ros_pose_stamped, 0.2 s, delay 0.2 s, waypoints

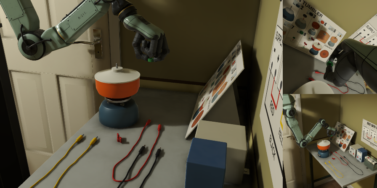R 611 104 235, 4 0 -100, 99 -10 4, 6, tips 22 37 128, 24 72 131, 8 53 76, -14 51 68. Base. Camera 900 -730 485, -34 86 -38, 93 36 -1
pose: {position: {x: 0.6107, y: 0.1039, z: 0.2351}, orientation: {x: 0.741, y: 0.671, z: 0.013, w: 0.014}}
gripper: {position: 0.0059}
thumb: {thumb_x: 0.0224, thumb_y: 0.0373, thumb_z: 0.1281}
index: {index_x: 0.0243, index_y: 0.0718, index_z: 0.1306}
middle: {middle_x: 0.0080, middle_y: 0.0529, middle_z: 0.0761}
ring: {ring_x: -0.0136, ring_y: 0.0510, ring_z: 0.0680}
base: {forward: 0.0000, left: 0.0000, turn_left: 0.000}

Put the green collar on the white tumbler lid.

pose: {position: {x: 0.5331, y: 0.0920, z: 0.2384}, orientation: {x: 0.647, y: 0.762, z: 0.010, w: 0.010}}
gripper: {position: 0.0000}
thumb: {thumb_x: 0.0230, thumb_y: 0.0416, thumb_z: 0.1263}
index: {index_x: 0.0252, index_y: 0.0667, index_z: 0.1282}
middle: {middle_x: 0.0080, middle_y: 0.0525, middle_z: 0.0765}
ring: {ring_x: -0.0136, ring_y: 0.0508, ring_z: 0.0683}
base: {forward: 0.0004, left: 0.0000, turn_left: 0.001}
